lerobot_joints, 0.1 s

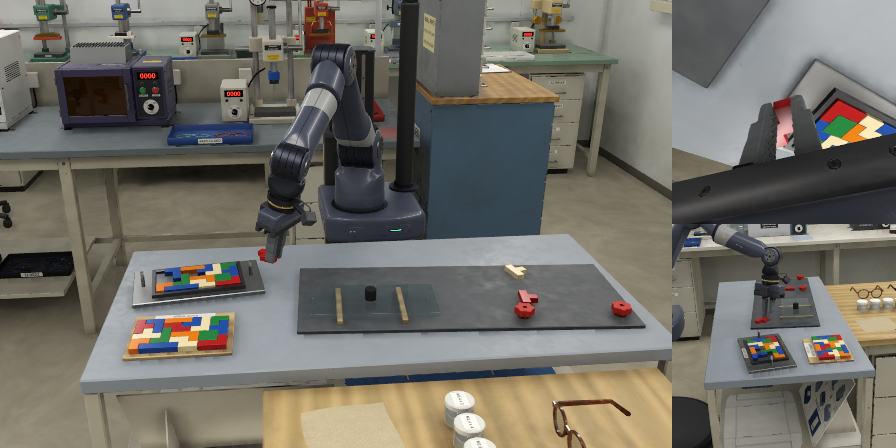R joints 23 48 63 -13 73 -73, 541 -255 79, -14 -18 -97, 81 -59 -1, 16. Torso joints 424. Base. Camera 1923 -259 716, -92 9 -38, 10 99 0
{"j1.pos": 22.8, "j2.pos": 48.0, "j3.pos": 62.8, "j4.pos": -13.2, "j5.pos": 72.9, "j6.pos": -72.6, "grip.pos": 15, "t1.pos": 424.0, "forward.pos": 0.0, "left.pos": 0.0, "turn_left.pos": 0.0}

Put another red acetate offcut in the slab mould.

{"j1.pos": 29.3, "j2.pos": 48.1, "j3.pos": 62.6, "j4.pos": -13.9, "j5.pos": 67.7, "j6.pos": -95.9, "grip.pos": 11, "t1.pos": 424.0, "forward.pos": -0.1, "left.pos": 0.2, "turn_left.pos": 0.0}
